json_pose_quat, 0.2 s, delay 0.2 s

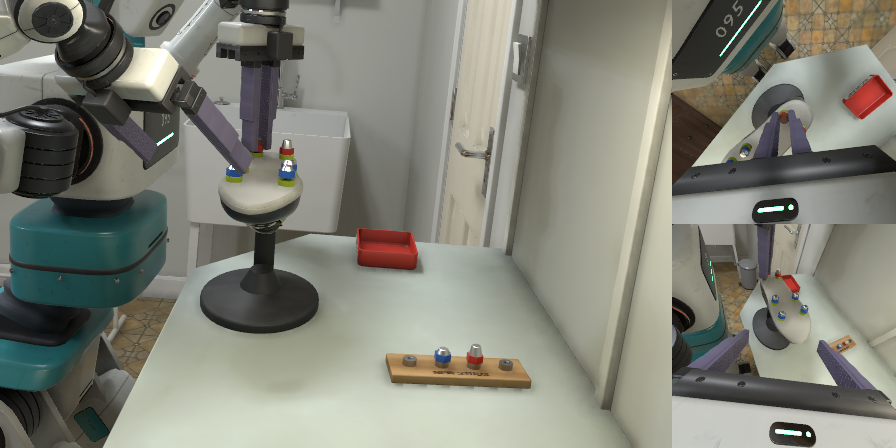R 256 -298 250, 38 67 -64, 89 -44 7, 128. L 294 -48 222, 0 0 -100, 59 81 0, 17. Base. Camera 461 -1227 450, -3 96 -28, 100 6 8
{"right": {"position": [0.256, -0.298, 0.250], "rotation": [0.196, -0.762, -0.491, -0.375], "gripper": 0.128}, "left": {"position": [0.294, -0.048, 0.222], "rotation": [0.000, 0.311, 0.951, 0.000], "gripper": 0.017}, "base": [0.000, 0.000, 0.000]}

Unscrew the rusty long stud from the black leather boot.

{"right": {"position": [0.256, -0.299, 0.249]}, "left": {"position": [0.295, -0.049, 0.222], "rotation": [0.000, -0.115, 0.993, 0.001], "gripper": 0.011}}
